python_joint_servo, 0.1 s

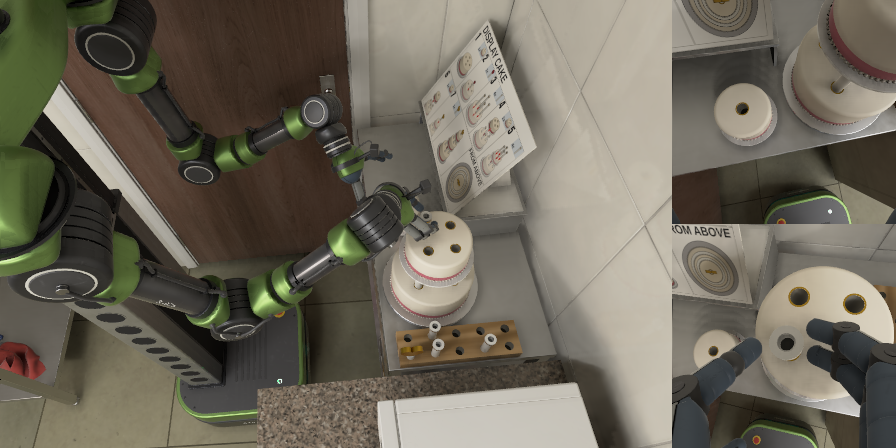R joints -11 16 112 43 -91 89, 621 -30 292, 59 18 -79, 24 -97 -3, 34, tips 0 -26 145, 12 25 147, -12 25 147. L joints -3 -1 121 47 -90 76, 548 95 230, 62 -17 -77, -26 -97 0, 126, tips 0 93 133, 12 -92 135, -12 -92 134. Torso joints 755. Base. Camera 463 -544 1164, -3 51 -86, 99 -7 -8
right.servo_j([-0.194, 0.277, 1.957, 0.758, -1.586, 1.556])
right.gripper.move(0.034)
right.move_thumb(0.000, -0.026, 0.145)
right.move_index(0.012, 0.025, 0.147)
right.move_middle(-0.012, 0.025, 0.147)
left.servo_j([-0.058, -0.015, 2.118, 0.820, -1.564, 1.334])
left.gripper.move(0.126)
left.move_thumb(0.000, 0.093, 0.133)
left.move_index(0.012, -0.092, 0.135)
left.move_middle(-0.012, -0.092, 0.134)
torso.move(0.755)
base.move(0.000, 0.000, 0.000)

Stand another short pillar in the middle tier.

right.servo_j([-0.163, 0.324, 1.969, 0.758, -1.633, 1.607])
right.gripper.move(0.035)
right.move_thumb(0.000, -0.026, 0.146)
right.move_index(0.012, 0.026, 0.147)
right.move_middle(-0.012, 0.026, 0.146)
left.move_index(0.012, -0.093, 0.134)
